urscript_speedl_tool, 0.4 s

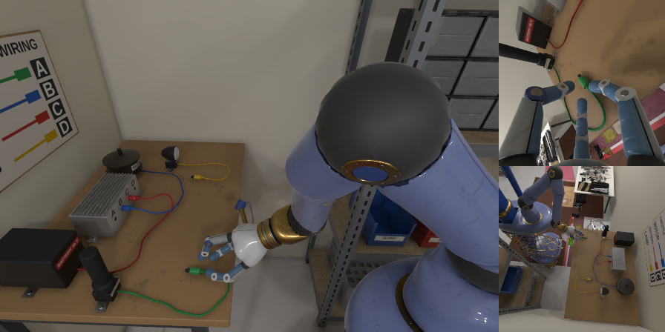R -81 510 372, -81 59 1, 59 81 -2, 26, tips 0 -21 147, 18 10 147, -18 11 147. Base. Camera 552, 1 55 83, 100 -2 0

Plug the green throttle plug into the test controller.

speedl(in_tool([-0.003, -0.008, 0.067, -0.03, 0.06, 0.05]), a=5)
rq_move(208)
set_thumb([0.000, 0.000, 0.000])
set_index([0.000, 0.000, 0.000])
set_middle([0.000, 0.000, 0.000])
set_base([0.000, 0.000, 0.000])
